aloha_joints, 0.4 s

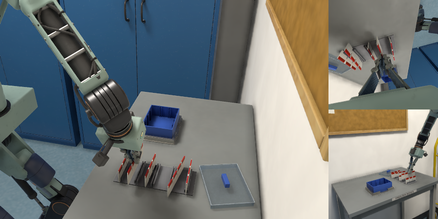R joints 21 36 -3 99 34 59 50, 514 -71 78, 5 47 -88, -100 9 -1, 1. Torso joints 321. Base. Camera 677 -672 608, -12 85 -52, 99 15 2
[0.363, 0.627, -0.057, 1.727, 0.593, 1.034, 0.871, 0.01, 0.321, 0.000, 0.000, 0.000]

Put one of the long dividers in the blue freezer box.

[0.236, 0.540, -0.043, 1.741, 0.576, 1.034, 1.031, 0.00, 0.321, 0.000, 0.000, 0.000]
